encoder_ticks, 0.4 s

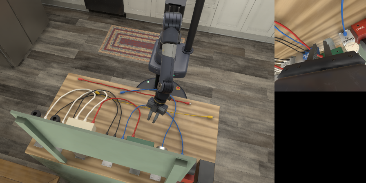R joints -8 35 88 -30 30 50, 624 24 131, 52 -18 -83, 33 94 0, 24. Torso joints 578. Base. Camera 1177 99 1288, -52 -15 -84, -26 97 -1
1956,2451,3045,1704,2389,2617,24,578,0,0,2048

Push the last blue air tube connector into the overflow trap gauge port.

2035,2375,3195,1558,2393,2867,24,578,0,0,2048
